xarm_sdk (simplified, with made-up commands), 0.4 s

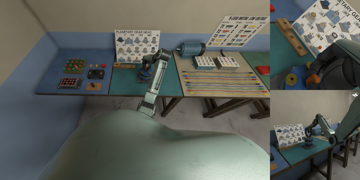R 617 -312 1020, 3 1 -100, 100 6 3, 11, tips 20 41 148, 32 71 150, 8 72 150, -14 52 67. Base. Camera 94 -23 1652, 48 -17 -86, -33 -94 0
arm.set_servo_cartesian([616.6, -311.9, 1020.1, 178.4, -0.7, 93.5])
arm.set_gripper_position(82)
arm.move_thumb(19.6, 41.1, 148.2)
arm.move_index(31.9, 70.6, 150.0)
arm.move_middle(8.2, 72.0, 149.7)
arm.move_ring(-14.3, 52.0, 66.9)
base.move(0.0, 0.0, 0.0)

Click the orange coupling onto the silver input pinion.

arm.set_servo_cartesian([616.8, -312.1, 1018.0, 178.3, -0.7, 93.5])
arm.set_gripper_position(0)
arm.move_thumb(19.5, 40.0, 148.2)
arm.move_index(32.1, 70.9, 150.1)
arm.move_middle(7.3, 72.0, 149.7)
arm.move_ring(-14.3, 52.0, 66.8)
base.move(0.1, 0.0, 0.0)
